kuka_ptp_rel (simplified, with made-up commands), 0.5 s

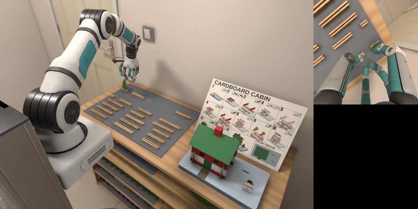R joints -20 59 63 16 54 15, 711 293 953, 1 24 -97, 100 -8 -1, 20, tips 0 -16 147, 41 -13 147, 11 15 146, -11 15 146, -41 -13 147. Torso joints 760. Base. Camera -161 -499 1577, 67 45 -59, 55 -84 -1

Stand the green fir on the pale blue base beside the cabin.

PTP_REL {A1 -3.93, A2 13.19, A3 -20.85, A4 -0.71, A5 6.19, A6 5.88}
GRIP(19.7)
